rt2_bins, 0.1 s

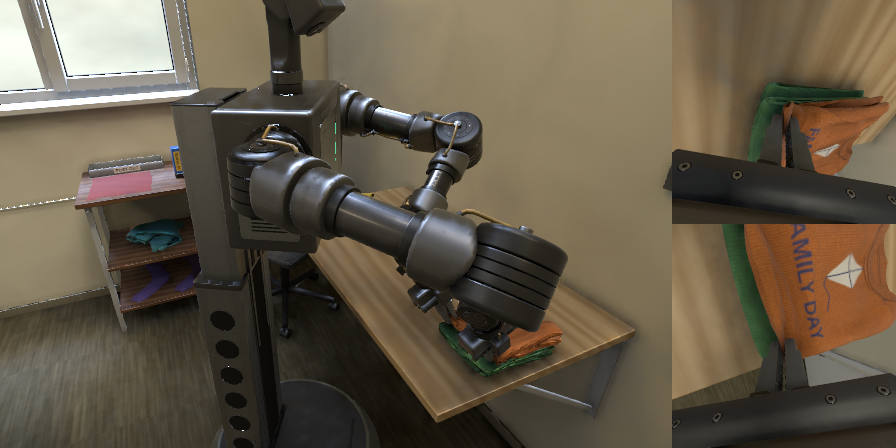R 494 -141 67, 27 36 -89, 74 51 43, 5. L 418 -29 67, 45 11 -89, 74 51 43, 6. Base. Camera 274 -857 723, -13 88 -45, 99 14 -1

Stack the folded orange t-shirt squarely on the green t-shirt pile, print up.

0 128 127 129 128 128 128 255 127 128 129 128 128 128 245 128 128 128
